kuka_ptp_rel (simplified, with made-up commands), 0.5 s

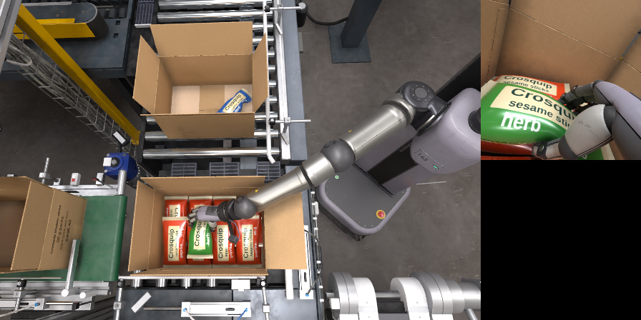R joints 95 7 -30 29 -11 -20 82, 754 -376 113, 49 2 -87, 43 -87 22, 52, tips 12 6 105, 18 69 105, 3 70 105, -11 70 102. Torso joints 695. Camera 701 -195 1095, -20 -24 -95, -70 71 -4

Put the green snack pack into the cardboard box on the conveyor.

PTP_REL {A1 0.03, A2 -0.01, A3 -0.01, A4 0.06, A5 0.00, A6 0.03, A7 0.01}
GRIP(31.4)
SET_thumb({thumb_x 1.2, thumb_y 6.9, thumb_z -1.0})
SET_index({index_x -0.1, index_y -8.1, index_z -0.8})
SET_middle({middle_x 0.0, middle_y -5.2, middle_z -0.9})
SET_ring({ring_x -0.2, ring_y -9.8, ring_z 0.2})
